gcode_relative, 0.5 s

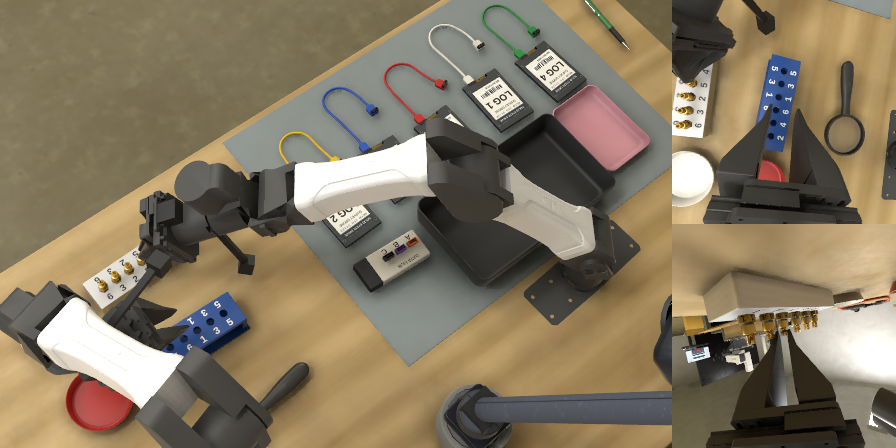R 481 194 49, 52 69 -50, -80 60 1, 9. L 348 238 120, -6 -57 -82, -100 6 3, 26. Camera -85 445 1384, 29 -33 -90, -66 -75 6

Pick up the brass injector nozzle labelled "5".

T1 G91 G1 X1.0 Y2.7 Z-0.8 A0.3 B-0.1 C0.3 S9.3
